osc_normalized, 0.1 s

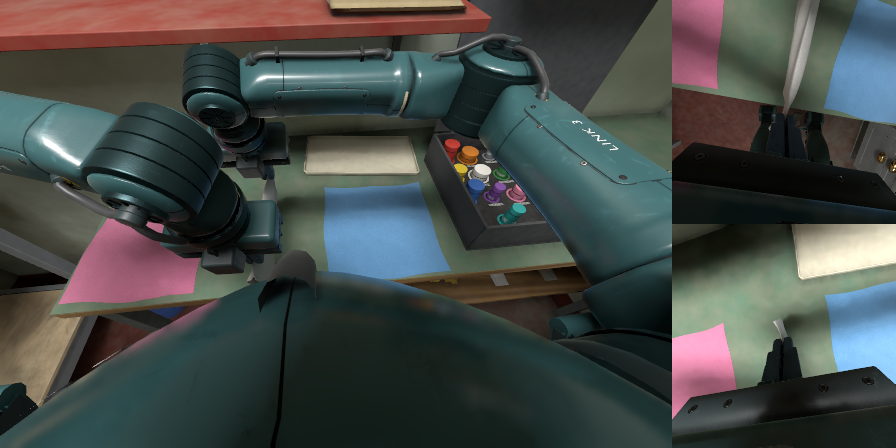R 459 71 141, 39 -3 -92, -7 -100 0, 2. L 282 85 145, 19 -1 -98, -8 -100 0, 2. Base. Head -8 55. Camera 101 -10 461, 57 -8 -82, -14 -99 0

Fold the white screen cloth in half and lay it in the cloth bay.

[-0.020, -0.014, 0.056, 0.000, -0.012, 0.000, 0.91, -0.019, -0.014, 0.057, -0.001, -0.007, 0.001, 0.91, 0.000, 0.000, 0.000, 0.000, 0.000]
